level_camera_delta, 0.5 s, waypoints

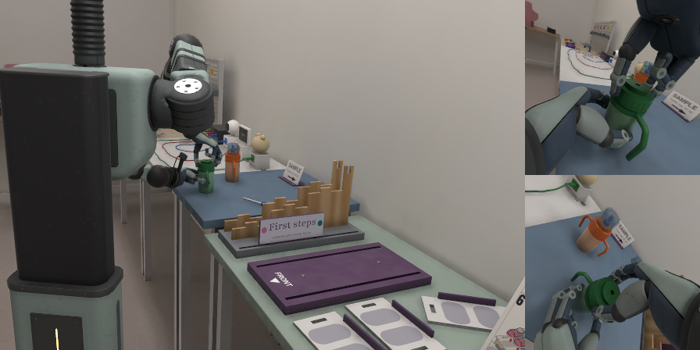R -167 415 1534, 0 100 0, 93 0 38, 47, tips 13 9 105, 21 68 105, 6 69 105, -8 34 48. L -173 471 1531, 88 34 33, 35 0 -94, 47, tips 13 -10 104, 20 -69 105, 5 -69 105, -9 -36 47. Base. Camera 516, 1 28 96, 100 -5 0

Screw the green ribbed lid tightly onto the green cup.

R499501500500551501501t500499500i500501500m500501500r500500500 L500500500500500500485t503471493i499515498m499516496r500500500 B500500500
